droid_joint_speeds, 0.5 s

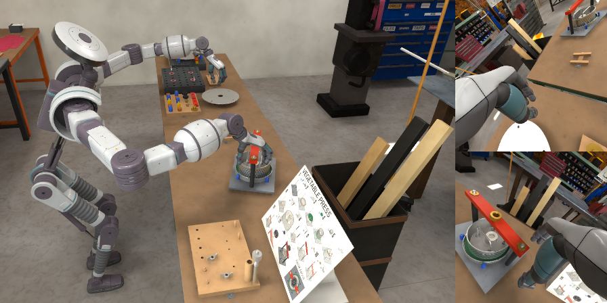R joints 116 74 -83 99 74 -61 33, 772 -485 180, 1 5 -100, 100 -7 1, 102, tips 22 -1 153, 29 119 155, 6 123 154. L joints 116 54 -81 68 106 -66 -35, 883 416 192, 0 0 -100, -71 71 0, 16, tips 21 -40 153, 30 -76 155, 6 -76 155. Torso joints 436. Base. Camera 208 -1744 1107, 28 79 -54, 95 -32 3

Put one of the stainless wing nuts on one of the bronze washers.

[-0.16, 0.32, 0.08, -0.12, 0.75, 0.16, -1.34, 0.47, -0.001, 0.032, 0.001, 0.000, -0.034, 0.000, 0.000, -0.036, 0.000, 0.00, 0.00, 0.00, 0.00, 0.00, 0.00, 0.00, 0.87, 0.000, 0.000, 0.000, 0.000, 0.000, 0.000, 0.000, 0.000, 0.000, 0.000, 0.000, 0.000, 0.000]
